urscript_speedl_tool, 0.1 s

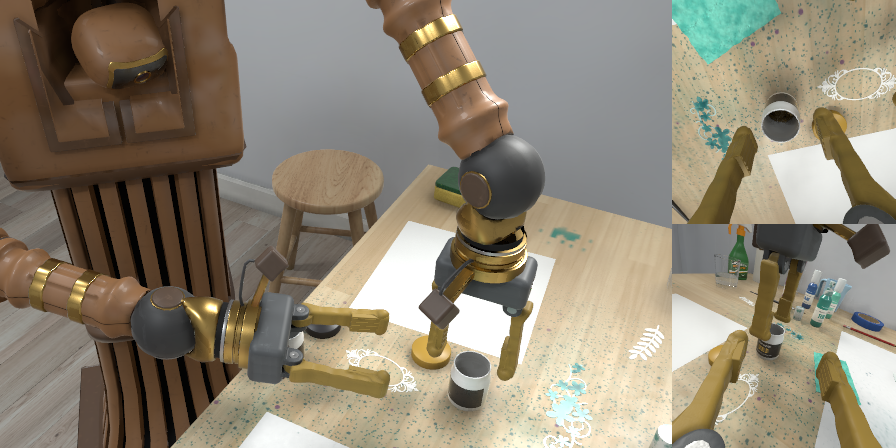R 39 484 471, 99 13 -6, -6 0 -100, 70. L 143 495 482, 0 100 0, -90 0 43, 58. Camera 1314, 0 57 82, 100 0 0

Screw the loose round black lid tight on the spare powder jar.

speedl(in_tool([-0.026, -0.071, -0.191, 0.44, -0.28, -0.07]), a=5) # right
rq_move(85) # right
speedl(in_tool([-0.033, 0.190, -0.064, -0.01, -0.03, 0.18]), a=5) # left
rq_move(106) # left
